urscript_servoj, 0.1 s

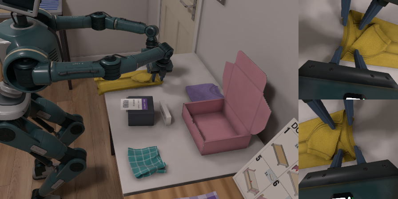R joints 88 4 -92 34 -72 81 -64, 619 -34 20, -5 31 -95, 100 5 -4, 35. L joints 87 10 -89 44 105 -79 -56, 613 48 22, -3 -34 -94, -100 -4 5, 37. Torso joints 250. Base. Camera 271 -1209 830, 20 76 -61, 97 -23 3
servoj([1.5352, 0.0737, -1.6127, 0.5971, -1.2486, 1.4061, -1.1218]) # right
rq_move(173) # right
servoj([1.5152, 0.1823, -1.5507, 0.7611, 1.8358, -1.3824, -0.9753]) # left
rq_move(170) # left
set_torso([0.250])
set_base([0.000, 0.000, 0.0000])

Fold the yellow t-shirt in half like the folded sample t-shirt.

servoj([1.5355, 0.0730, -1.6125, 0.5962, -1.2484, 1.4072, -1.1230]) # right
servoj([1.5145, 0.1837, -1.5511, 0.7623, 1.8343, -1.3801, -0.9707]) # left
